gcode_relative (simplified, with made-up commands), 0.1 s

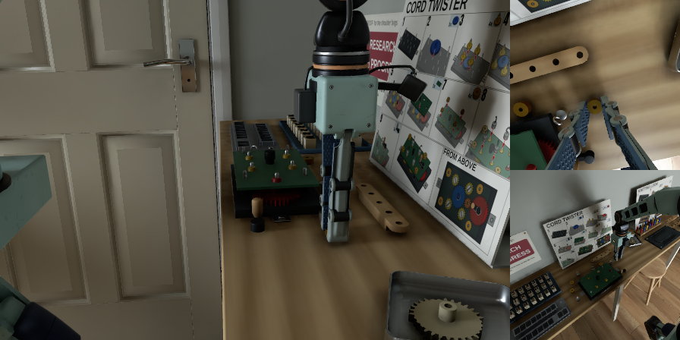R 538 -90 25, 0 1 -100, 0 -100 -1, 22. Base. Camera 401 -610 261, 7 95 -30, 100 -8 -2

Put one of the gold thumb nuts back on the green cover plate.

G91 G1 X0.0 Y0.0 Z11.1 A0.0 B0.0 C0.0 S0.0
